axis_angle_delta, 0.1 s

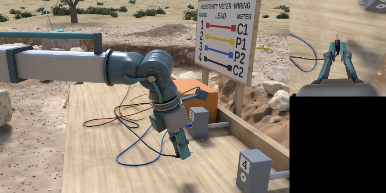R 892 -378 77, 33 7 -94, 20 -98 -1, 12. Base. Camera 654 -941 411, 23 92 -30, 97 -24 0

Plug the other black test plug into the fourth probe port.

position: 2.4 -6.3 -0.5; rotation: -0.07 0.02 -1.00 7.0; gripper: 0.0
